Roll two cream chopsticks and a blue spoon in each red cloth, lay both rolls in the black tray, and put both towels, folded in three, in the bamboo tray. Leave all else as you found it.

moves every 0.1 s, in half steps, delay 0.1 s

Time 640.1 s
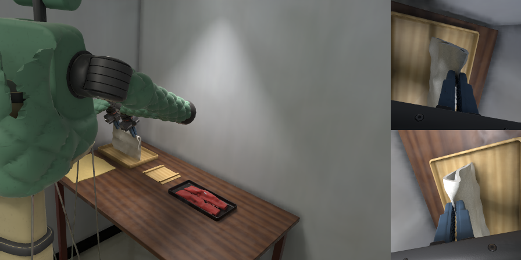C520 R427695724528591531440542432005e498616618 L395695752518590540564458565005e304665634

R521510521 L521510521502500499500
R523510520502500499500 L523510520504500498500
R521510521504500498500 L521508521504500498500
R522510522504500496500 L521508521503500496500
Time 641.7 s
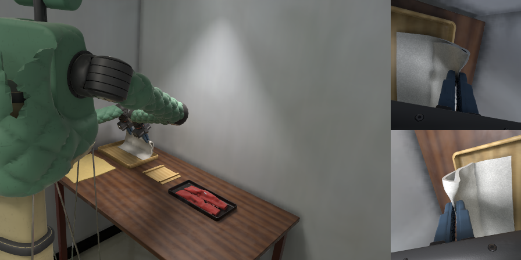C520 R444711744533587537443549434005e488618621 L412711771523587545563452561005e325660643

R514518511 L513516509
R511512508 L509512509502500499500
R506508504502500499500 L505508506
L503500501
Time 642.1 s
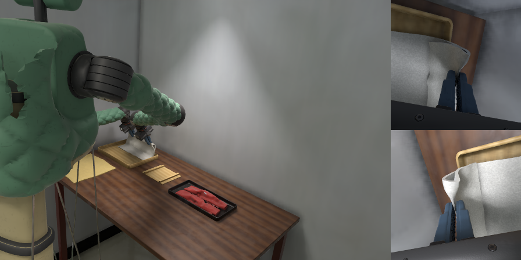C520 R447716747533587537443549435005e485620622 L415715775523586545563451561005e329658645

hold
L503494496502500499500
hold
L501496497
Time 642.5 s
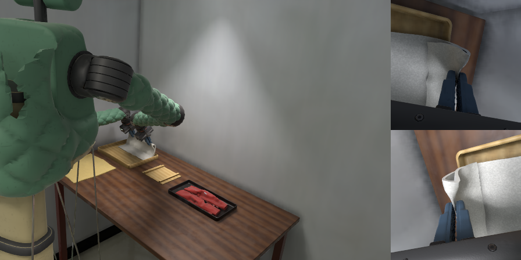C520 R447716747533587537443550435005e485621622 L415716775524586546563451560005e330658645

hold
R500498496502500499500 L498498496
R496500493504500498500 L496498491503500496500
R494502487504500496500 L491500487504500496500
R488504481504500496500 L488504484504500496500
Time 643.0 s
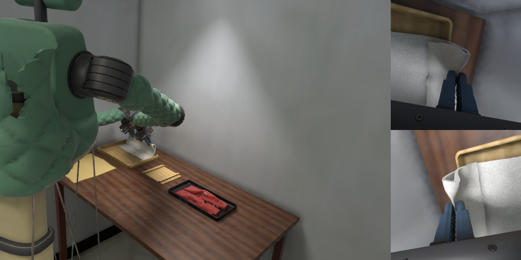C520 R446717747534586538443551436005e485621621 L415716774525585546562450560005e329659644

R486504480504500496500 L487506482506500495500
R488506479506500495500 L488506481506502495500
R486506480506500495500 L488506481506502495500
R488508481506500495500 L487506482506500495500
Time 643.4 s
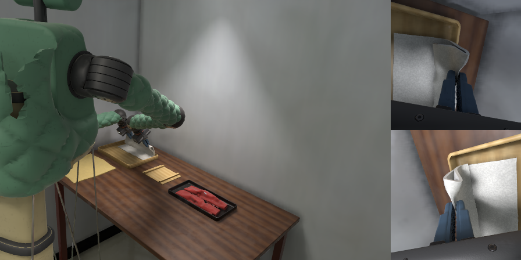C520 R443718743537583542445555438005e485623620 L412718771528583549561445558005e324663639

R487508482506500495500 L486506480506500495500
R487506482506500495500 L487508482506502495500
R487506482506500495500 L489506483506502495500
R488508481506500495500 L488510481506500495500
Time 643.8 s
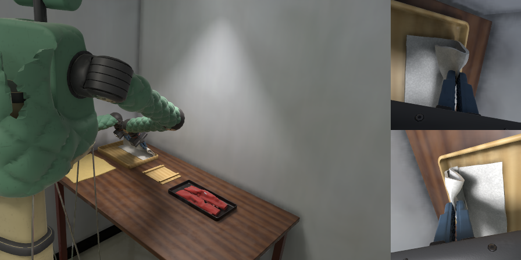C520 R440721740540580545447560440005e485625619 L409720768531579552559440555005e318667635

R489510483506500495500 L489508483508500494500e505510487
R489510483506500495500 L488510484508502494500e503510487
R489512483506500495500 L490512485506502495500
R490512485506500495500 L490512485506502495500
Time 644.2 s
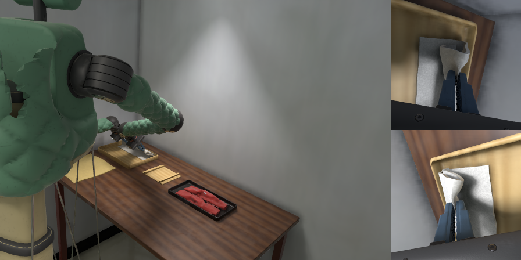C520 R437723737543576549450565443005e484627618 L406723764535575556557435551005e314670629

R491514487506500495500e472512503 L490512485507500496500
R493514486506500495500e473512504 L491514487507500496500
R494512487506500495500 L494516487506502495500
R494514487504500496500 L493514490504502496500
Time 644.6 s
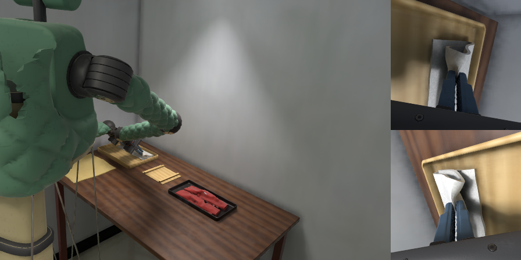C520 R435727734546572552452569446004e482629618 L404727762538572559555432548005e311673625

R496512491503500496500 L496510491503500496500
R496508493504500498500 L496508493504500498500
R497504495 L499504494
R500500496 L500498496
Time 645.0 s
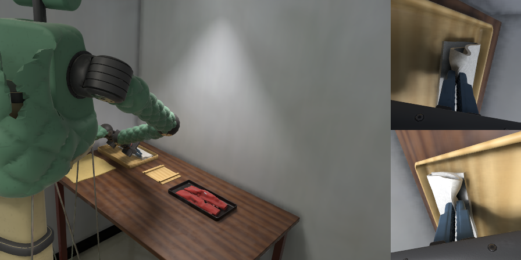C520 R434730733547570554454572448004e480631617 L403730760540569560553429546005e309674623

hold
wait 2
R501496497500500500515 L501496497500500500514
hold
hold
